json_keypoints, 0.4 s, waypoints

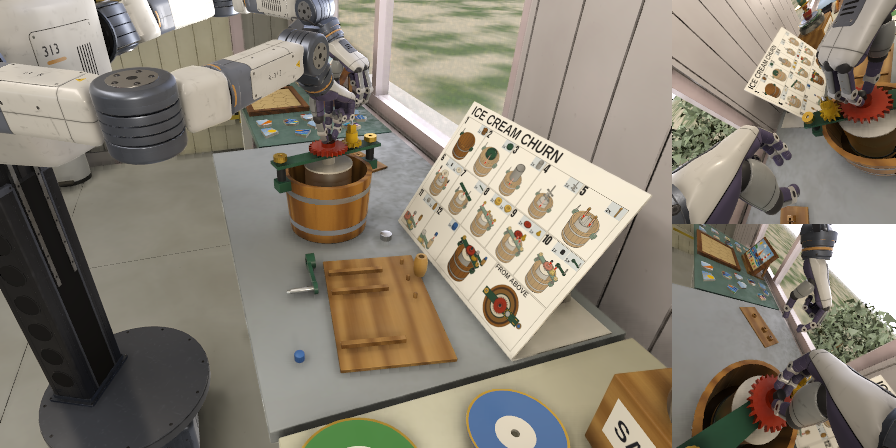R 569 140 991, 1 6 -100, 32 95 6, 10, tips 15 35 124, 24 61 126, 6 60 126, -10 41 64, -21 40 58. L 591 319 1012, 0 0 -100, -91 41 0, 34, tips 15 -22 124, 24 -71 125, 6 -71 126, -10 -40 66, -22 -39 59. Base. Camera 724 -758 1341, -13 84 -53, 99 15 0
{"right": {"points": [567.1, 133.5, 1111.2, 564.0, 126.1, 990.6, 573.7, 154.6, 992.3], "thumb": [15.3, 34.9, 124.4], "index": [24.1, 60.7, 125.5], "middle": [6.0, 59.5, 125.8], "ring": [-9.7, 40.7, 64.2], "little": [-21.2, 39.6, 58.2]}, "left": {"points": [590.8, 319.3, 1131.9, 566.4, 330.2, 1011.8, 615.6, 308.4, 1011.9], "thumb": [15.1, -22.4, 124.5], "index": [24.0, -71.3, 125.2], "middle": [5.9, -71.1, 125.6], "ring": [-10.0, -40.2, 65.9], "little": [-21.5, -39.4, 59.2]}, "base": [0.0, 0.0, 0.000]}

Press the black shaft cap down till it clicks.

{"right": {"points": [567.1, 133.3, 1123.6, 565.6, 130.8, 1003.2, 572.0, 149.7, 1004.4], "thumb": [15.3, 40.0, 122.8], "index": [23.1, 58.7, 124.5], "middle": [5.8, 55.4, 124.2], "ring": [-9.7, 40.7, 61.2], "little": [-21.2, 39.6, 56.2]}, "left": {"points": [590.7, 319.3, 1131.8, 566.1, 330.3, 1011.8, 615.7, 308.3, 1011.9], "thumb": [15.2, -22.1, 124.5], "index": [23.9, -71.5, 125.2], "middle": [5.9, -71.3, 125.7], "ring": [-10.0, -40.2, 65.6], "little": [-21.0, -39.5, 58.7]}}
